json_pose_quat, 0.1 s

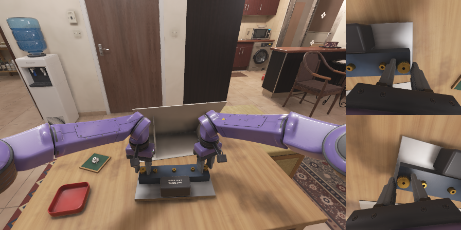R 570 -127 68, 0 0 -100, -47 88 0, 36. L 556 120 68, 0 0 -100, 17 99 0, 36. Base. Camera 126 0 568, 86 0 -50, 0 -100 0
{"right": {"position": [0.570, -0.127, 0.068], "rotation": [0.002, -0.240, 0.971, 0.000], "gripper": 0.036}, "left": {"position": [0.556, 0.120, 0.068], "rotation": [0.000, 0.086, 0.996, 0.001], "gripper": 0.036}, "base": [0.000, 0.000, 0.000]}

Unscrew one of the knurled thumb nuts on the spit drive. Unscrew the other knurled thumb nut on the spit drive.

{"right": {"rotation": [0.003, -0.240, 0.971, 0.000], "gripper": 0.004}, "left": {"position": [0.556, 0.121, 0.068], "rotation": [-0.001, 0.089, 0.996, 0.001], "gripper": 0.000}}
